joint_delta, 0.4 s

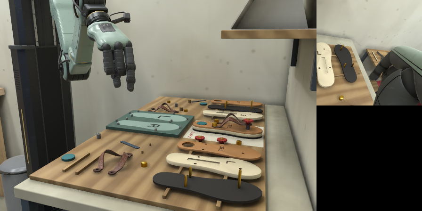R joints 22 28 107 3 -93 4, 683 -203 221, 11 5 -99, 91 -40 8, 57, tips 20 3 149, 19 106 150, 8 53 89, -13 48 80. Torso joints 688. Base. Camera 1212 -689 343, -63 74 -25, 76 65 0

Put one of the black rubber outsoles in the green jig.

R477502407409606668495t500504500i500496500m500499500r500500499 B500500500
